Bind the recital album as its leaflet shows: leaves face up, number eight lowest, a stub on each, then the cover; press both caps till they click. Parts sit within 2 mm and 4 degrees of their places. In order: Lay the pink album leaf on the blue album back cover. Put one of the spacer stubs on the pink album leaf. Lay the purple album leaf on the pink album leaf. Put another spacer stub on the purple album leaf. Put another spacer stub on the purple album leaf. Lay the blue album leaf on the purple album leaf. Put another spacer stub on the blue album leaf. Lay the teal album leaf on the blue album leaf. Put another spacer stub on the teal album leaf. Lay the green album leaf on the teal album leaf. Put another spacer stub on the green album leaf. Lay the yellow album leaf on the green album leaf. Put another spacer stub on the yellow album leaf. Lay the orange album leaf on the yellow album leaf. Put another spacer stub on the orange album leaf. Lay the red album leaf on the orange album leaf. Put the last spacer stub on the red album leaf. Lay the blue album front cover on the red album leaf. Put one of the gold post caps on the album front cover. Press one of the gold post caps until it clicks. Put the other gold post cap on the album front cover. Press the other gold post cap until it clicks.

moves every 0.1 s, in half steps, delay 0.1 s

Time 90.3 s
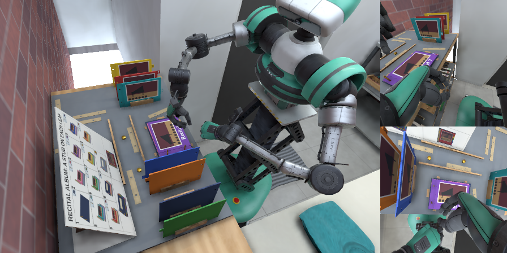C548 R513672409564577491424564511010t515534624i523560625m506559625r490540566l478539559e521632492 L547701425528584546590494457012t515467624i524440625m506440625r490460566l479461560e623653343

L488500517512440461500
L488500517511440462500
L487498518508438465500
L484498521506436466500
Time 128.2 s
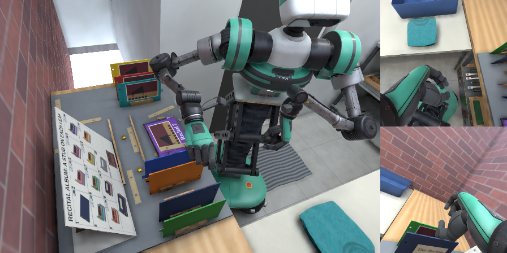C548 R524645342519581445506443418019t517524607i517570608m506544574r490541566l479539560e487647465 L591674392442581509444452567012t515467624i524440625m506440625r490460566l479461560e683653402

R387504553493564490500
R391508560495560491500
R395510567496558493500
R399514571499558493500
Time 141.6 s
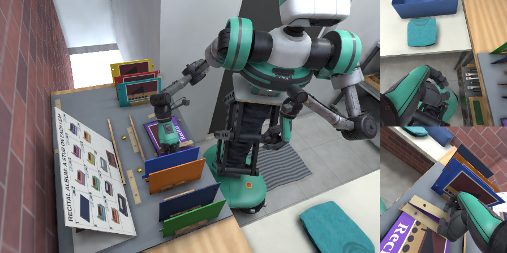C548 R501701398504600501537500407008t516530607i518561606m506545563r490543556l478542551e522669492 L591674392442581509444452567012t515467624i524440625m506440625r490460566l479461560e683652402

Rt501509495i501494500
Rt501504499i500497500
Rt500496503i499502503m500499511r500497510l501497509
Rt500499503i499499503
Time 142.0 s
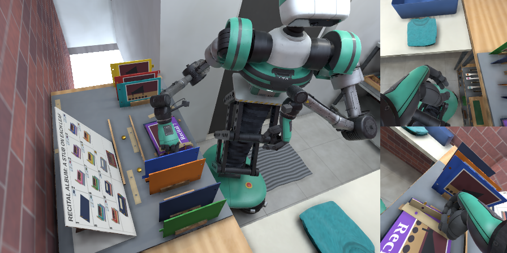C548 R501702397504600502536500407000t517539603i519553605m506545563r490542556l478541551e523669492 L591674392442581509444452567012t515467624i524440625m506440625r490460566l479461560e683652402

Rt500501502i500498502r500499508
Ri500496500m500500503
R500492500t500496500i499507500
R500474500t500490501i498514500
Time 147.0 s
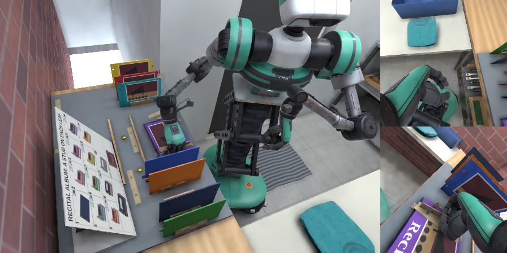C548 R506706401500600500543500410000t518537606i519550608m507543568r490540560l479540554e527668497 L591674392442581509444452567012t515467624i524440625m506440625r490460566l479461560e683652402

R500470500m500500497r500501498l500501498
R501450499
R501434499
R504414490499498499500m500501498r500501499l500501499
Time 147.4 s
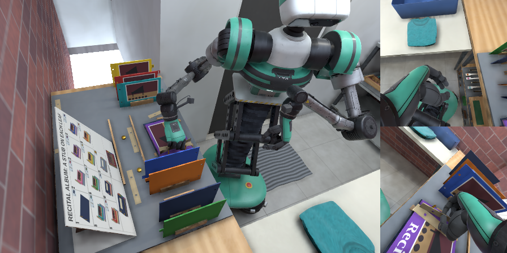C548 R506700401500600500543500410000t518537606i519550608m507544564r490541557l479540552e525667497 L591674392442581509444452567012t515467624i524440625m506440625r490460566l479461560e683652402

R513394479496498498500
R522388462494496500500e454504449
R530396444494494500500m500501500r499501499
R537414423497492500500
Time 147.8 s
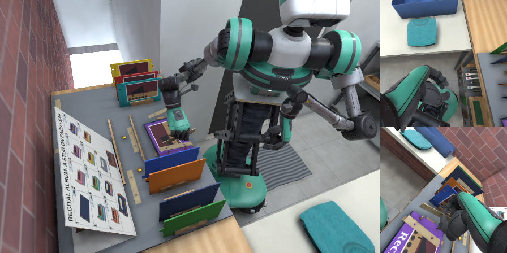C548 R509679396500600497545497411000t518537606i519550608m507545563r490542557l478541551e517667490 L591674392442581509444452567012t515467624i524440625m506440625r490460566l479461560e683652402

R542432408499488501500
R546450398501486501500
R551464391503484503500
R552476387506484506500e456452379
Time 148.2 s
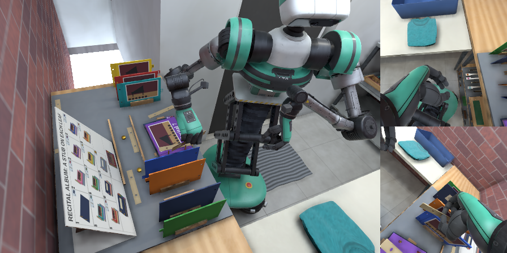C548 R518663377499600496552497415000t518537606i519550608m507545563r490543556l478541551e500661467 L591674392442581509443452567012t515467624i524440625m506440625r490460566l479461560e683652402

R552486387507482507500e483460372
R553492385506480506500e511472370
R559496385505478509500e538480369
R565496388504476510500e558480375
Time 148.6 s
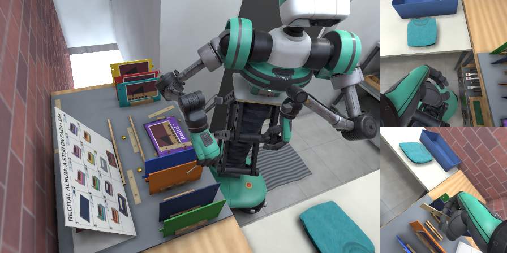C548 R529660353494600502563506423000t518537606i519550608m507545563r490543556l478541551e495651438 L591674392442581509443452567012t515467624i524440625m506440625r490460566l479461560e683653402

R570492394503472511500e569476384
R567490417501472510500
R556488443498476510500
R538488467496484507500
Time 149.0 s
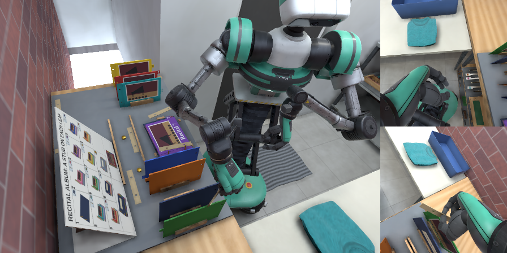C548 R542659332485599506576515436000t518537606i519550608m507545563r490543556l478541551e508645412 L591674392442581509443452567012t515467624i524440625m506440625r490460566l479461560e683652402

R519494488497492503500
hold
hold
hold
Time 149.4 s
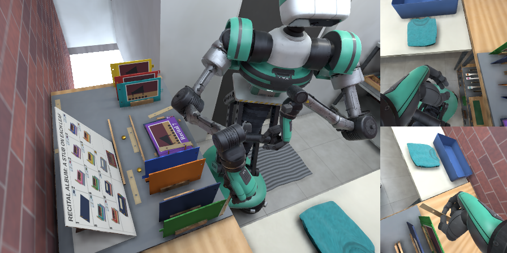C548 R547657327482598503580517442000t518537606i519550608m507545563r490543556l478541551e512642407 L591674392442581509444452567012t515467624i524440625m506440625r490460566l479461560e683652402

hold
hold
B500500496
B500501488
B500502479
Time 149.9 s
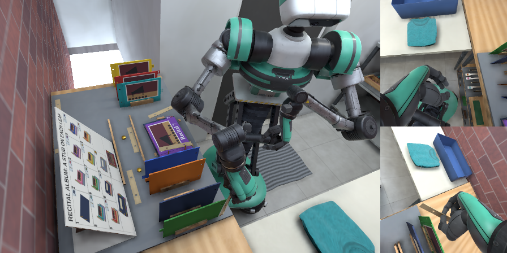C548 R547657328482598503579517441000t518537606i519550608m507545563r490543556l478541551e512643408 L591674392442581509444452567012t515467624i524440625m506440625r490460566l479461560e683652401

B500503471
B501504463
B501505455
B500505447
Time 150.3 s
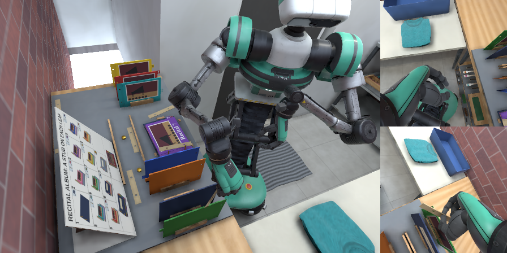C548 R536657333482598504574516435000t518537606i519550608m507545563r490543556l478541551e509643416 L586674394443581514450452572012t515467624i524440625m506440625r490460566l479461560e679652395

B500506441
B501507436
B501507430
B501507426
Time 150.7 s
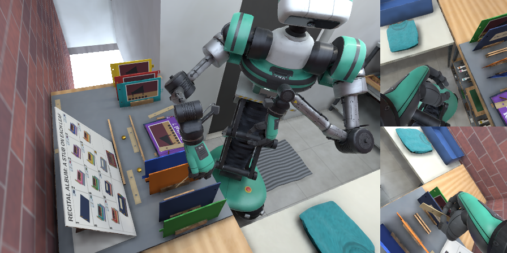C548 R517657347483598508562516423000t518537606i519550608m507545563r490543556l478541551e504643433 L577674398446581524463452580012t515467624i524440625m506440625r490460566l479461560e668652383

B501508423
B502508420
B502508419
B501508418
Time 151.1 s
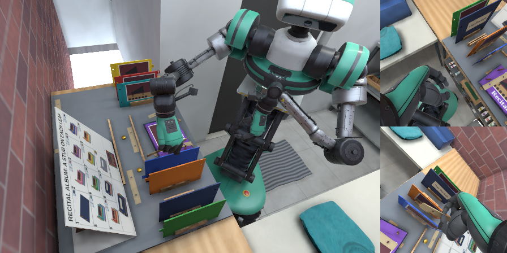C548 R495657370485598511542516411000t518537606i519550608m507545563r490543556l478541551e503643457 L565674405453581536483452586012t515467624i524440625m506440625r490460566l479461560e650652370

B501508418
B501508420
B501508423
B501507426
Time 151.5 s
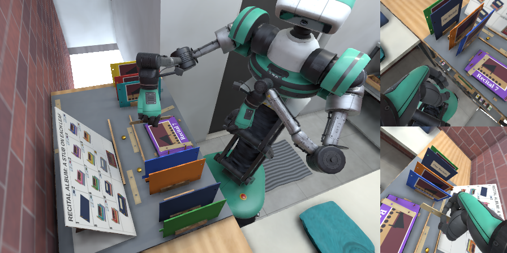C548 R479657399489598514519516403000t518537606i519550608m507545563r490543556l478541551e508643481 L555674416464581546504452588012t515467624i524440625m506440625r490460566l479461560e629652361

B501507430
B501507435
B501506440
B501505446
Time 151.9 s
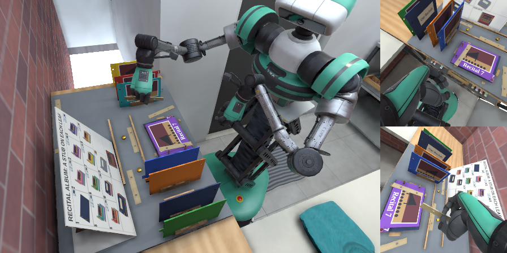C548 R471657427492598516498516401000t518537606i519550608m507545563r490543556l478541551e517643501 L549674427474581553523452585012t515467624i524440625m506440625r490460566l479461560e609652357

B500504454
B500504462
B500503470
B500502478
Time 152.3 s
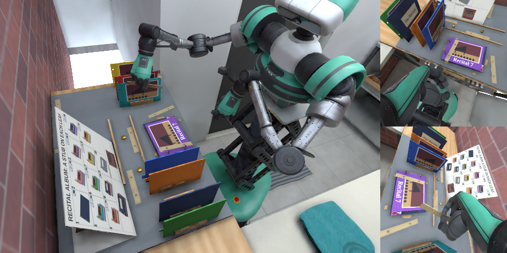C548 R469657446495598517483516403000t518537606i519550608m507545563r490543556l478541551e525643513 L547674436482581556535452581012t515467624i524440625m506440625r490460566l479461560e596652358

B500501486
hold
hold
R499502499
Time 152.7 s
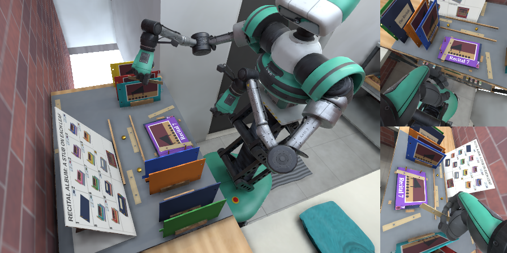C548 R469657453495598518479516404000t518537606i519550608m507545563r490543556l478541551e528643517 L546674438485581557539452579012t515467624i524440625m506440625r490460566l479461560e592652358

R486518491500502503500
R471542481498506507500
R457568469497508511500
R444588462498510513500
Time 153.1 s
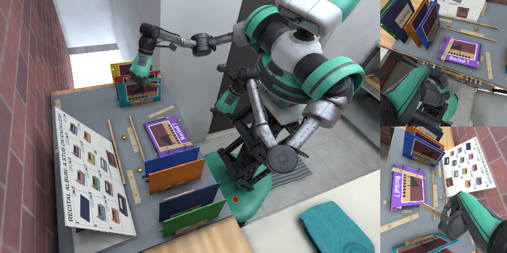C548 R466662450493598517477515404000t518537606i519550608m507545563r490543556l478541551e528644515 L546674438485581557539452579012t515467624i524440625m506440625r490460566l479461560e592652358

R437596458500510514500
R435594455501510516500
R435590452504510516500
R437584455504510516500
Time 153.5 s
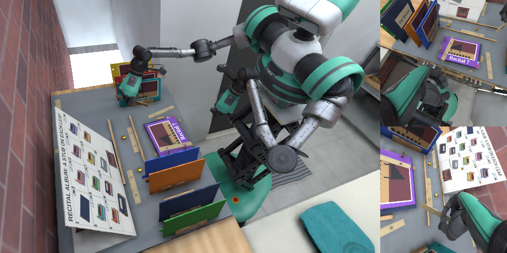C548 R452682441486597518468513406000t517537606i519550608m507545563r490543556l478541551e529646506 L546674438485581557539452579012t515467624i524440625m506440625r490460566l479461560e592652358

R454566466503508511500
R474548481501504507500
R489524494
R499508499
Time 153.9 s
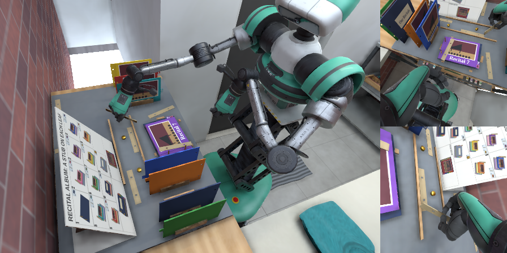C548 R442698434481596522462513408000t517537606i519550608m507545563r490543556l478541551e528643492 L546674438485581557539452579012t515467624i524440625m506440625r490460566l479461560e592652358

R500498500500500503500
hold
hold
hold
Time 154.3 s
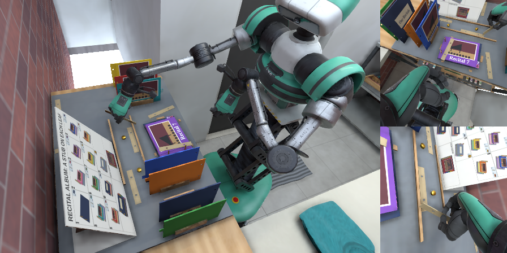C548 R441699434480596522462513408000t517537606i519550608m507545563r490543556l478541551e528643491 L546674438485581557539452579012t515467624i524440625m506440625r490460566l479461560e592652358

R501498501
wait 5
R501498501
R503498503
hold
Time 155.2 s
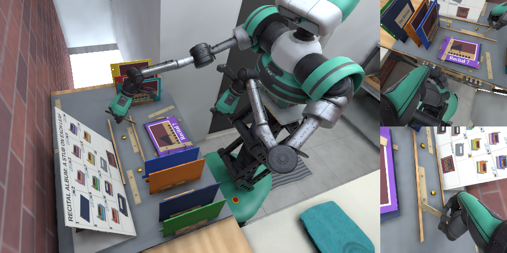C548 R441699434480596522462513408000t517537606i519550608m507545563r490543556l478541551e528643492 L546674438485581557539452579012t515467624i524440625m506440625r490460566l479461560e592652358

hold
hold
R502510493
R503524489
R504526490
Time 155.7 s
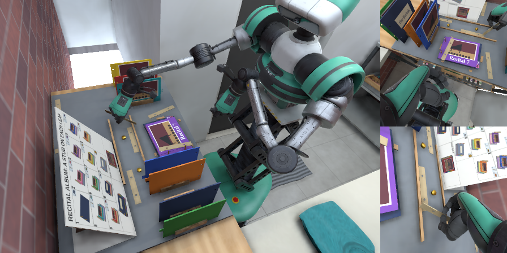C548 R442700434480596522462513408000t517537606i519550608m507545563r490543556l478541551e528643491 L546674438485581557539452579012t515467624i524440625m506440625r490460566l479461560e592652358

R503522494
R501520499
R500516500
R501512499
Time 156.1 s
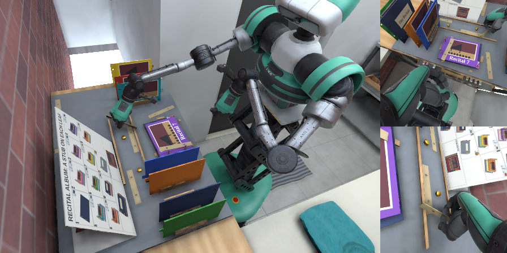C548 R442706432480596522462513408000t517537606i519550608m507545563r490543556l478541551e529643488 L546674438485581557539452579012t515467624i524440625m506440625r490460566l479461560e592652358

R501512501
R501508501
Rt501507497i502492495
hold
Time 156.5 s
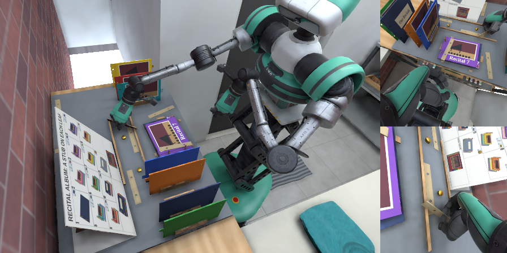C548 R442708432480596521462513408000t517537606i519550608m507545563r490543556l478541551e529643487 L546674438485581557539452579012t515467624i524440625m506440625r490460566l479461560e592652358

hold
R500498500
hold
hold
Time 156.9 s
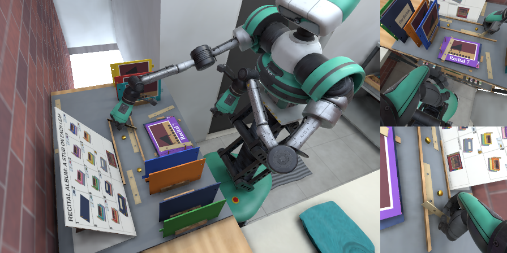C548 R442708432480596522462513408000t517537606i519550608m507545563r490543556l478541551e529643487 L546674438485581557539452579012t515467624i524440625m506440625r490460566l479461560e592652358

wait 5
Rt501505498i501494496
Rt500501499i500498499
Rt500499500i500501500
Rt500498500
Rt500498500i500502500
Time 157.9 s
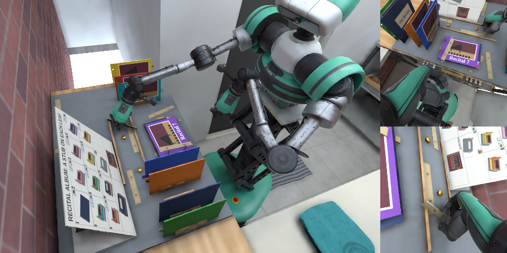C548 R442708432480596522462513408000t517536606i519551608m507545563r490543556l478541551e529643487 L546674438485581557539452579012t515467624i524440625m506440625r490460566l479461560e592652358

Rt500497500i499503500
Rt500494500i499508500m500499502r500499502l500499501
Rt500492501i498512500m500499505r500500504l500499503
Rt501495501m500500506r500499503
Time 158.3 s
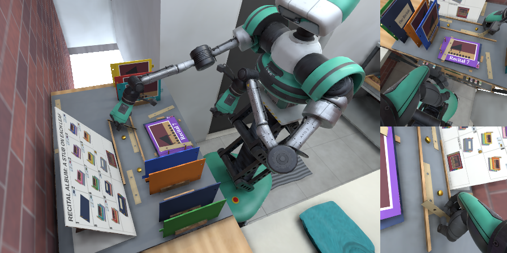C548 R442708432480596522462513408005t517531606i518557608m507545564r490542557l478541552e529643487 L546674438485581557539452579012t515467624i524440625m506440625r490460566l479461560e592652358

Rt500499500m499500506r500499506l501499505
R503494500t500501500i500501500m499500505
R504482499m500499505r500501503l500500503
R508470500r500500502l500500502
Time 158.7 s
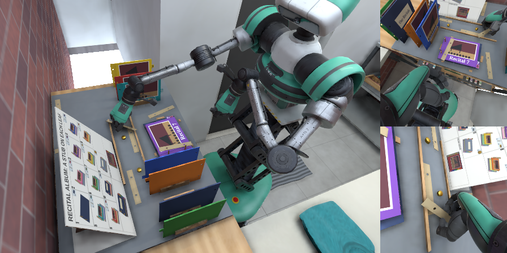C548 R442707432480596522462513408011t517529606i518565608m506544572r490541563l479539557e529643487 L546674438485581557539452579012t515467624i524440625m506440625r490460566l479461560e592652358

R521454505
R534446509
R534448512r500499501l501500501
R528458509
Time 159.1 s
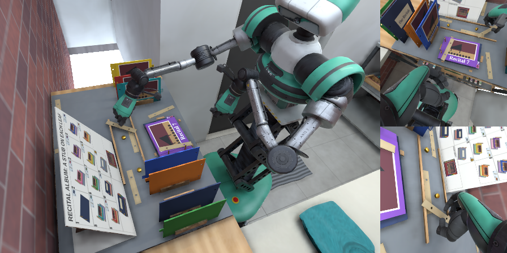C548 R447698433479595522462512408010t517529606i518565608m507543574r490541565l478539559e530647495 L546674438485581557539452579012t515467624i524440625m506440625r490460566l479461560e592652358

R515476505
hold
hold
hold
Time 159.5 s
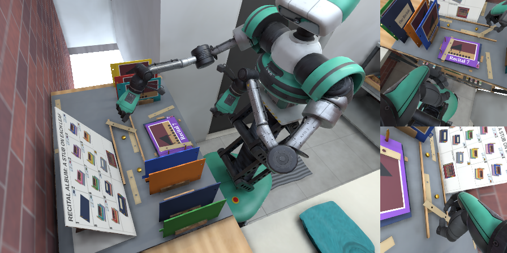C548 R450694434480595522462513408010t517529606i518565608m507543574r490540566l479539559e531649500 L546674438485581557539452579012t515467624i524440625m506440625r490460566l479461560e592652358

hold
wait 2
R500496497
hold
hold
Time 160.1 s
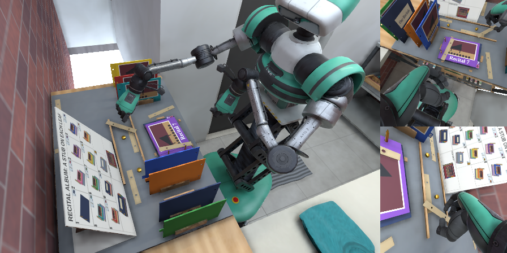C548 R450694434480596522462513408010t517529606i518565608m507543574r490540566l479539559e530649499 L546674438485581557539452579012t515467624i524440625m506440625r490460566l479461560e592652358

R503500500499500499500
R515508505496502490500
R534520509493504481500
R551534515488504473500
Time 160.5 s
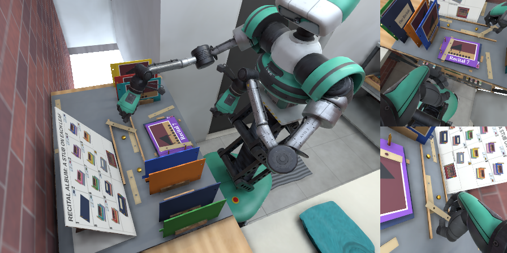C548 R452695434485597520462513408010t517529606i518565608m507543574r490540566l479539559e531649500 L546674438485581557539452579012t515467624i524440625m506440625r490460566l479461560e592652358

R560544520487506469500
R549538517489506477500
R532528511493504487500
R515514505
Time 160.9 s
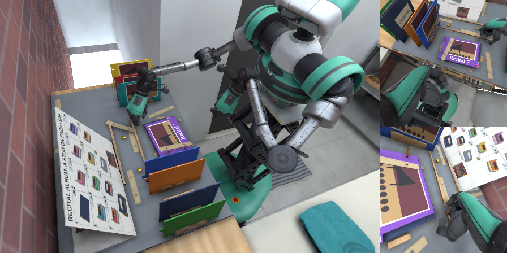C548 R464704437503599512461512409010t517529606i518565608m507543574r490540566l479539559e535655505 L546674438485581557539452579012t515467624i524440625m506440625r490460566l479461560e592652358

R506502500500500497500
hold
R500498500
hold
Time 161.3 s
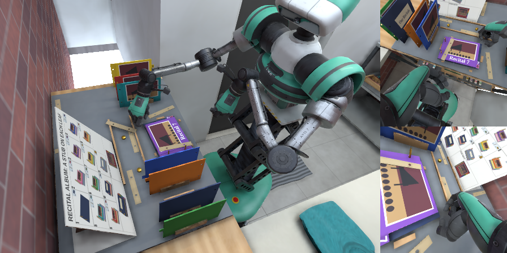C548 R465705438505599511461512409010t517529606i518565608m507543574r490540566l479539559e536657506 L546674438485581557539452579012t515467624i524440625m506440625r490460566l479461560e592652358

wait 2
R501508501
R500520503
R501526504
R503522506
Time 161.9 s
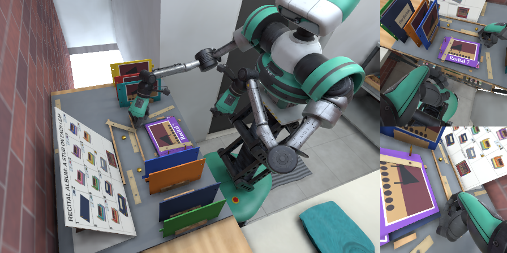C548 R465707438505599511461512409010t517529606i518565608m507543574r490540566l479539559e536657505 L546674438485581557539452579012t515467624i524440625m506440625r490460566l479461560e592652358

R506512506
R507502504
R508498506
R507498507
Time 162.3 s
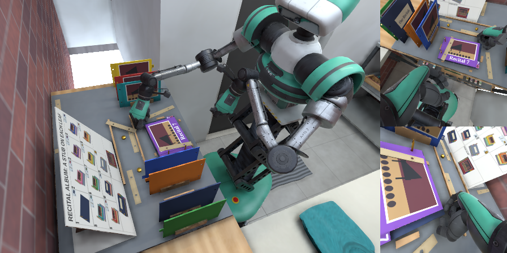C548 R466711439505599511461512409010t517529606i518565608m507543574r490540566l479539559e538658506 L546674438485581557539452579012t515467624i524440625m506440625r490460566l479461560e592652358

R505498509
R506498506
R506498506
R504498507
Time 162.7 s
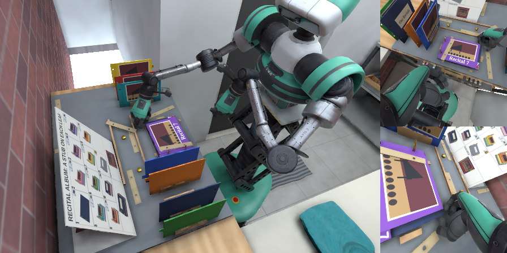C548 R467711441505599511461512409010t517529606i518565608m507543574r490540566l479539559e538659508 L546674438485581557539452579012t515467624i524440625m506440625r490460566l479461560e592652358

R505496509
R505496509
hold
hold
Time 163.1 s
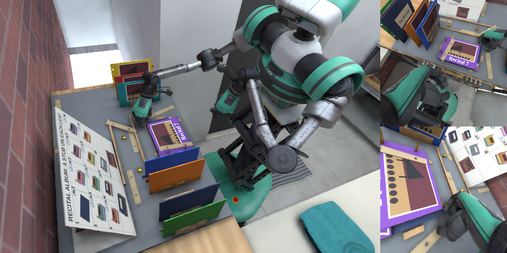C548 R468711442505599511461512409010t517529606i518565608m507543574r490540566l479539559e539660510 L546674438485581557539452579012t515467624i524440625m506440625r490460566l479461560e592652358

hold
R501498499
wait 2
R497480500
R496460496499498501500
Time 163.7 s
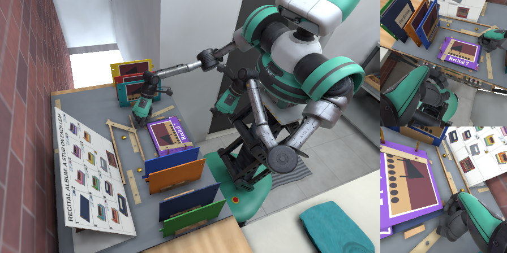C548 R468711442505599512461513409010t517529606i518564608m507543574r490540566l479539559e539660510 L546674438485581557539452579012t515467624i524440625m506440625r490460566l479461560e592652358

R512444489497488506500
R534442481498476510500
R556456472498458516500
R570476463497446520500
